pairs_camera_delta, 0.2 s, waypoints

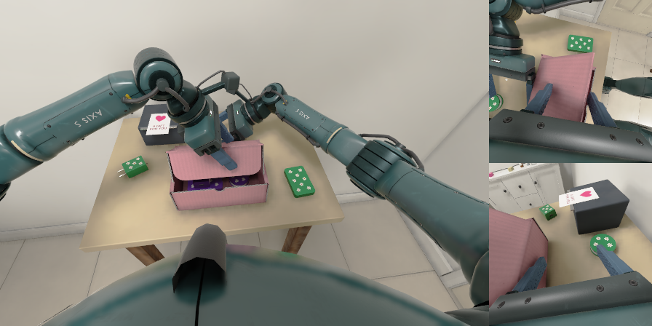R -94 -78 654, -83 42 36, -12 -77 63, 96. L -33 -27 486, 45 50 74, 13 79 -60, 66. Base. Head -8 50. Camera 497, 0 -64 -76

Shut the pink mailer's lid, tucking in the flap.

R: position x=+0 y=+0 z=+0 rotation rx=-0.1 ry=+0.0 rz=+0.0 grip=+1 | L: position x=+0 y=+13 z=+8 rotation rx=+4.9 ry=-0.8 rz=+0.7 grip=-1 | base forward=+0 left=+0 turn_left=+0.0
